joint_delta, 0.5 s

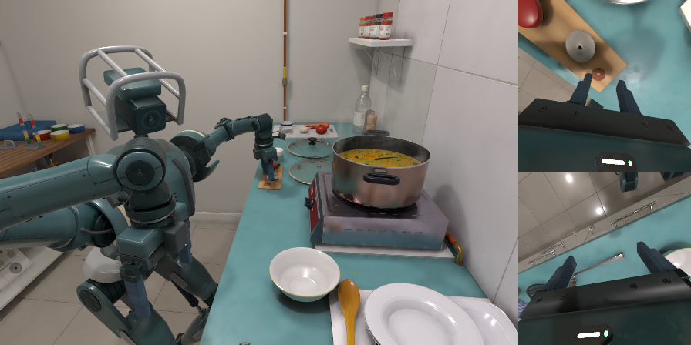R joints -1 120 28 112 -52 100 -147, 325 -347 1046, 0 0 -100, 0 100 0, 110. L joints 107 97 -84 136 99 -106 -100, 274 379 908, 8 6 -100, 65 -76 0, 45. Torso joints 252. Base. Camera 603 -660 1411, -30 86 -41, 95 32 -3

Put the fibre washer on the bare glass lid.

L484515486510475520475497 B500500500
